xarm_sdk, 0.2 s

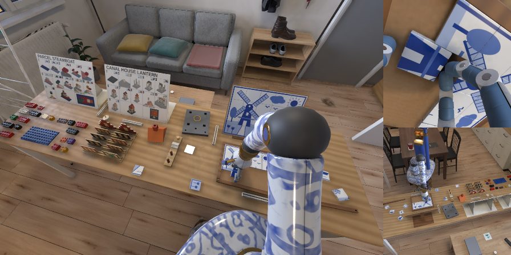R 378 258 29, 5 3 -100, 86 50 6, 42, tips 0 -73 147, 6 2 146, -6 2 146. Base. Head 45 54. Camera -8 203 789, 42 42 -81, 71 -71 0
arm.set_servo_cartesian([377.8, 257.5, 29.3, 176.8, 0.0, 120.2])
arm.set_gripper_position(249)
arm.move_thumb(0.0, -73.0, 146.8)
arm.move_index(6.3, 2.2, 145.9)
arm.move_middle(-6.4, 2.0, 146.0)
base.move(0.0, 0.0, 0.0)
head.move(45.0, 53.6)

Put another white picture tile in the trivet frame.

arm.set_servo_cartesian([382.6, 259.2, 36.2, 172.7, 0.0, 120.3])
arm.set_gripper_position(162)
arm.move_thumb(0.0, -74.7, 146.8)
arm.move_index(1.7, 1.1, 143.7)
arm.move_middle(-1.6, 1.2, 144.0)
base.move(-0.1, -0.1, 0.0)
